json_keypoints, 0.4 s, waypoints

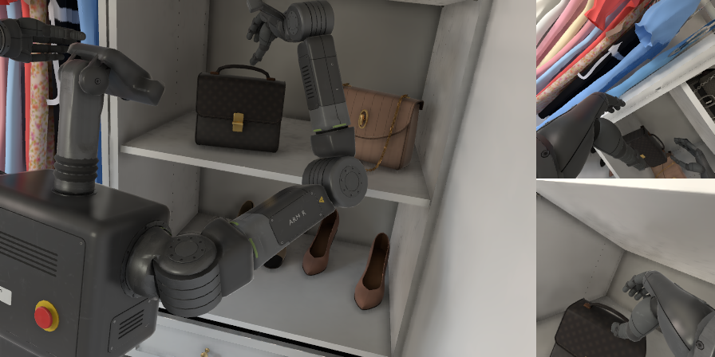R 507 -70 667, 32 60 -73, 66 41 63, 61, tips 15 8 124, 22 84 126, 3 84 125, -12 82 122, -27 86 109. L 216 169 666, 82 -57 -3, -57 -82 9, 96, tips 15 12 123, 21 -106 124, 4 -106 125, -13 -107 122, -28 -104 102. Camera -455 -548 754, 86 37 -35, 42 -90 10
{"right": {"points": [468.0, -141.7, 754.9, 480.4, -86.3, 641.8, 533.3, -52.8, 692.7], "thumb": [14.5, 8.4, 123.9], "index": [21.7, 84.5, 126.1], "middle": [3.4, 83.6, 125.5], "ring": [-12.4, 82.3, 122.1], "little": [-27.4, 85.6, 109.2]}, "left": {"points": [117.7, 237.9, 669.4, 182.9, 121.7, 671.2, 248.9, 216.5, 660.7], "thumb": [15.0, 12.0, 123.1], "index": [21.1, -105.6, 124.2], "middle": [3.9, -106.2, 125.3], "ring": [-12.6, -106.9, 121.5], "little": [-28.2, -104.4, 102.2]}}

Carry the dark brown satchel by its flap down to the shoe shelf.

{"right": {"points": [473.2, -125.1, 748.2, 490.8, -74.6, 633.4, 546.8, -45.1, 683.3], "thumb": [14.6, 9.2, 124.0], "index": [20.7, 84.9, 125.0], "middle": [3.5, 84.4, 125.4], "ring": [-12.7, 84.6, 121.8], "little": [-27.2, 87.2, 108.9]}, "left": {"points": [117.3, 238.2, 669.5, 182.5, 122.0, 671.3, 248.5, 216.8, 660.7]}}
